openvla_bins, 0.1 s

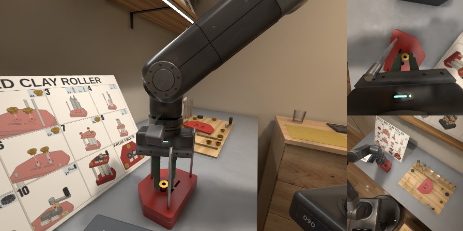R -22 147 351, -4 97 25, -100 -5 3, 20. Base. Camera 291, 4 -96 -28

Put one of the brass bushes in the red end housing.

128 129 128 128 128 128 0 128 128 128
